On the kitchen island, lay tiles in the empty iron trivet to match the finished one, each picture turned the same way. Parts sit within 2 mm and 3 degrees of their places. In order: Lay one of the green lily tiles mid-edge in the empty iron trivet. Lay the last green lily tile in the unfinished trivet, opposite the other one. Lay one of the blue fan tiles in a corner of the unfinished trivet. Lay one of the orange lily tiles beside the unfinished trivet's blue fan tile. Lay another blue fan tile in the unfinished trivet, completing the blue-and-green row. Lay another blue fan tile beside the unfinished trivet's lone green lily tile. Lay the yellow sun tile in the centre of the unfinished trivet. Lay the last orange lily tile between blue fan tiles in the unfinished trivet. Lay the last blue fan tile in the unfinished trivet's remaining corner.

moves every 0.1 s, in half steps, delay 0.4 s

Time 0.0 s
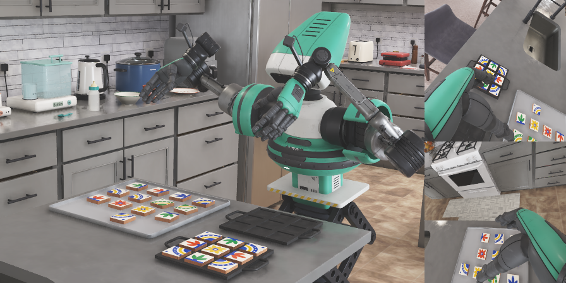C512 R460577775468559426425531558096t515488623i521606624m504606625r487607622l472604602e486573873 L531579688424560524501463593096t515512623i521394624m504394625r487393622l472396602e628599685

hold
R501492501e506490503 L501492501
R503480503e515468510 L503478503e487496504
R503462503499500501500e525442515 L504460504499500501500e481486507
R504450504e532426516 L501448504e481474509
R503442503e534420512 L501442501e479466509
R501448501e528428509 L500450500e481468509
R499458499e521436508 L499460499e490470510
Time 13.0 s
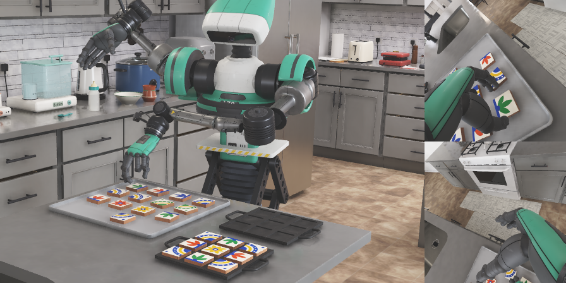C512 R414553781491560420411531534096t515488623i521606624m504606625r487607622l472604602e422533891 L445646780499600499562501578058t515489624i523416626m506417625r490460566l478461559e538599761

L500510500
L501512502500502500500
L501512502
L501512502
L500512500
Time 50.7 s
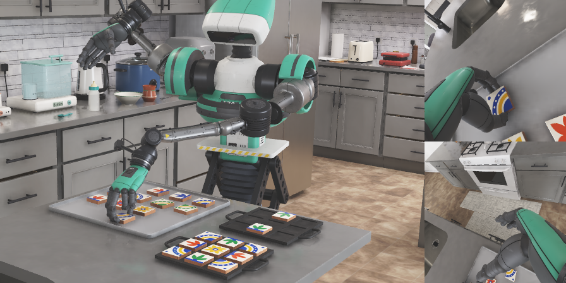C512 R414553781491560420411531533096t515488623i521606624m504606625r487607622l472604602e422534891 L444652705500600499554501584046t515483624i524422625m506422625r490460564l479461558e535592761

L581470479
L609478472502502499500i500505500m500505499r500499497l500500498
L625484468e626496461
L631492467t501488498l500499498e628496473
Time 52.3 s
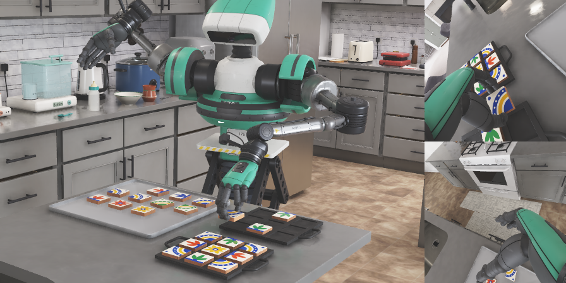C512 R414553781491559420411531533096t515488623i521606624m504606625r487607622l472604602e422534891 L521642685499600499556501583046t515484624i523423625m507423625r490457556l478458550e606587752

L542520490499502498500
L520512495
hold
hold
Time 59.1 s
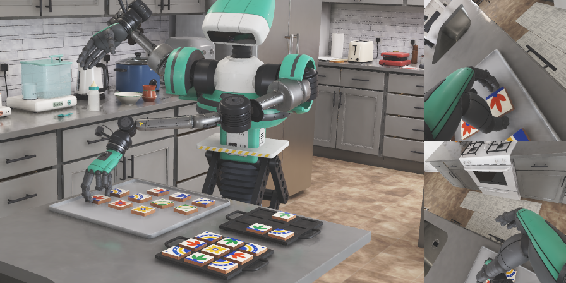C512 R414553781491560420411531533096t515488623i521606624m504606625r487607622l472604602e422533891 L421652747499600499561501579058t515490624i524417625m506417625r490459566l479461559e521593774

Lt500494500i500506500m500506500
Lt500488500i500511500m500511500
Lt500488500i500512500m500512500
Lt500499500i500500499m500500499
Lt501495499i499500499m500500498r500500498l500500499
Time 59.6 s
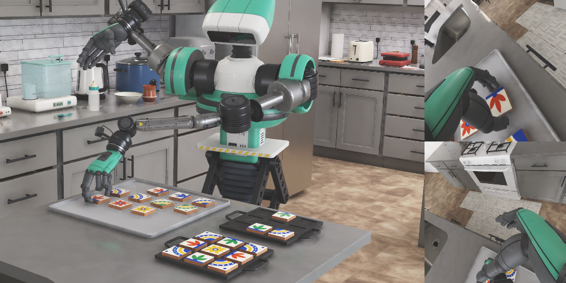C512 R414553781491560420411531533096t515488623i521606624m504606625r487607622l472604602e422533891 L420652747499600499561501579058t515490624i524417625m506417625r490459566l479461559e521593775

Lt501489498i499502499m500502498r500500497l501500497
L502494499i499504500m500504499
L502484499t500489499i500507500m500507500r500500497l501499497
L508474498m500507499r500500497l501499497
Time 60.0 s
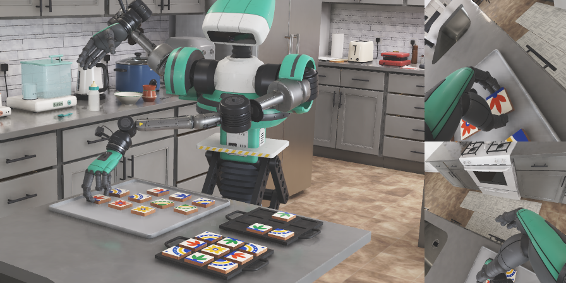C512 R414553781491560420411531533096t515488623i521606624m504606625r487607622l472604602e422533891 L420652747499600499561501579048t515486625i524423625m506423626r490459566l479461559e521593775

L518468495500504500500
L537466486500512500500t501488498r500500497l500500498
L563468475500520500500
L591474463500528500500r500499497l500500498e604496414
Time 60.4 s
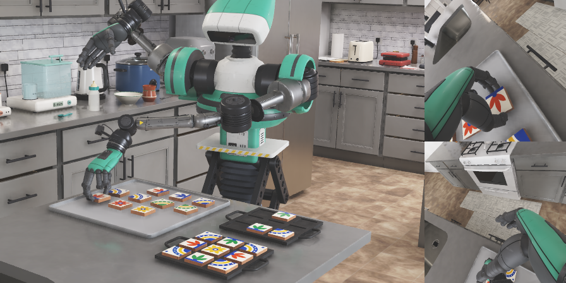C512 R414553781491560420411531533096t515488623i521606624m504606625r487607622l472604602e422533891 L421650747499600499561501579046t515483624i524423625m506423625r490459562l479461556e521592774

L612482455502534499500e628496417
L623488451502538499500e639498430
L626496452502540499500r500499498l500499499e642500448
L626500452502540499500
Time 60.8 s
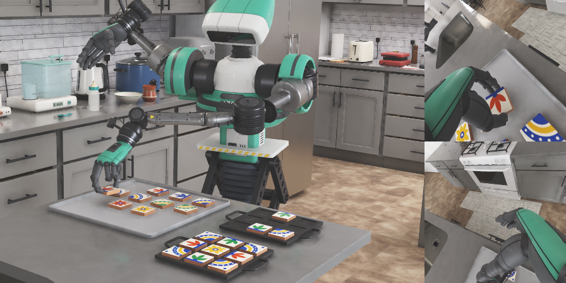C512 R414553781491559420411531533096t515488623i521606624m504606625r487607622l472604602e422534891 L430644744499600499568502573046t515484624i524423626m507423625r490459559l479460553e531592764

L626500452502540499500
L625500450501540497500
L625500450501540497500r499499499l500499499
L625500450502540499500
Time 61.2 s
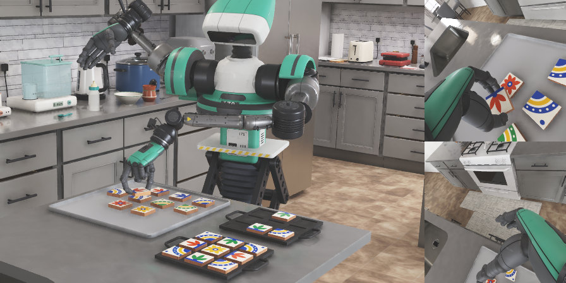C512 R414553781491559420411531533096t515488623i521606624m504606625r487607622l472604602e422534891 L455642734499600499585502552046t515484624i524423626m507423625r490458557l479460552e558591749

L625502450502540499500
L624500448502540499500e584494520
L625500450502540499500e571494520
L626498448502540499500e557496520
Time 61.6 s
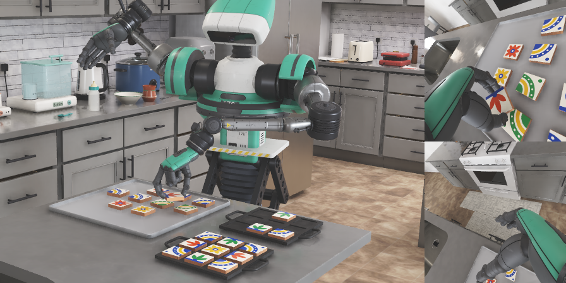C512 R414553781491560420411531533096t515488623i521606624m504606625r487607622l472604602e422534891 L480642724499600499596501527046t515484624i524423626m507423625r490457556l478459551e584591747

L624500448503540501500e546498519
L626500448503540501500
L626500447502540499500
L624502448501540497500
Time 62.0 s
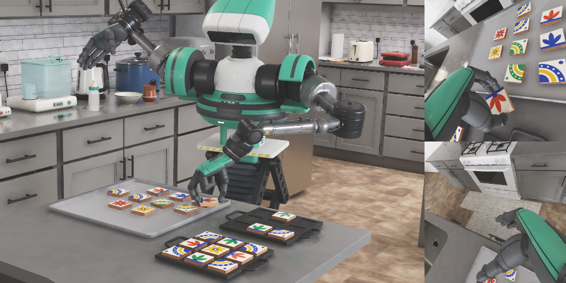C512 R414553781491560420411531533096t515488623i521606624m504606625r487607622l472604602e422534891 L506642714499600499600501499046t515484624i524423626m507423625r490457556l478458550e602590751

L624504448502540499500
L617508452500536500500
L603514459500532500500e483490488
L579520469501526497500e475494486
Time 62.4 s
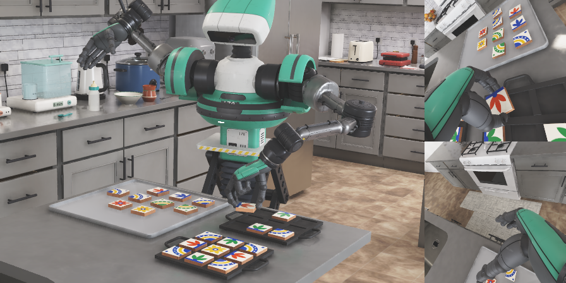C512 R414553781491560420411531533096t515488623i521606624m504606625r487607622l472604602e422534891 L531641703499600500596501471046t515484624i524423626m507423625r490457556l478458550e610590754

L554520477501518497500
L529518487501510497500
L512510494
hold
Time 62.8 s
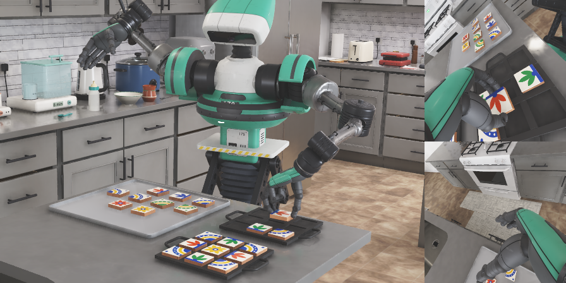C512 R414553781491560420411531533096t515488623i521606624m504606625r487607622l472604602e422534891 L554644695498600500586502449046t515484624i524423626m507423625r490457556l478458550e608589754

hold
hold
L500502500
L498506501
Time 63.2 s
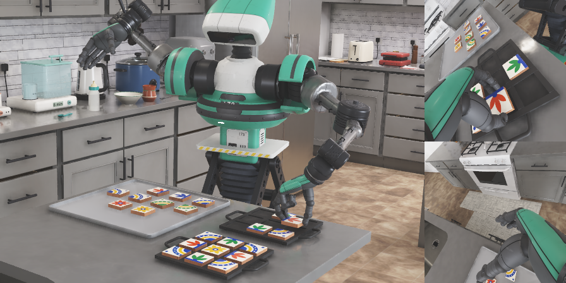C512 R414553781491560420411531533096t515488623i521606624m504606625r487607622l472604602e422534891 L560647692499600501582501443046t515484624i524423626m507423625r490457556l478458550e605589752

L498510501503500501500
L500510500
L500512500
L500510500
L500508500
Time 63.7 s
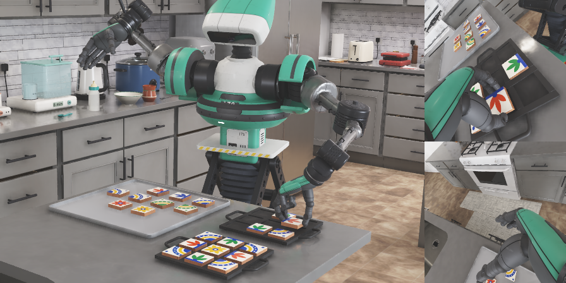C512 R414553781491560420411531533096t515488623i521606624m504606625r487607622l472604602e422534891 L559648692499600501582501443046t515484624i524423626m507423625r490457556l478458550e604590752

L500506500
hold
hold
Lt501491499i499505499m499504499
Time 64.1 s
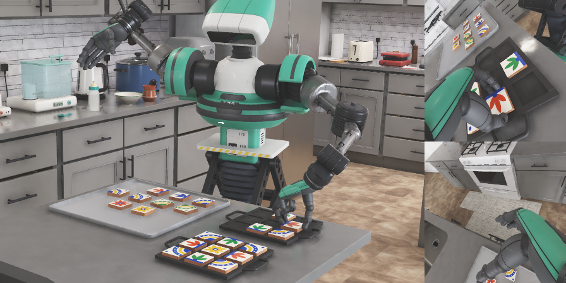C512 R414553781491560420411531533096t515488623i521606624m504606625r487607622l472604602e422534891 L559650692499600502582502443046t515484624i524423626m507423625r490457556l478458550e603591752

L500504500t500496500i500502500m500502500
L500502500t500501500i500499500m500499500
L500500500i500499500
L500492500t500502500i500498500m500498500
L501480502t500502500i500498500m500498500
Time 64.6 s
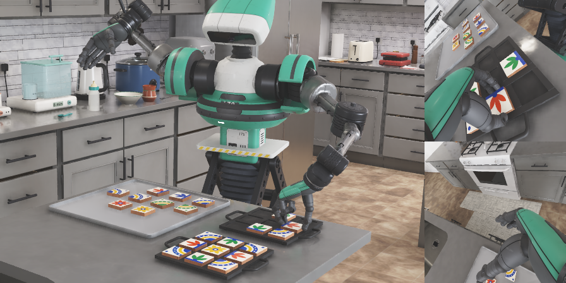C512 R414553781491560420411531533096t515488623i521606624m504606625r487607622l472604602e422534891 L559651692499600502582502443046t515484624i524423626m506423625r490457556l478458550e603591752

L493470508t500505500i500494500m500495500r500500501l500500501
L480466519500498500500t500504500i500495500r500502504l500501503
L458466537i500497500r500501504l501503504
L438470554500498500500r500502506l500501504
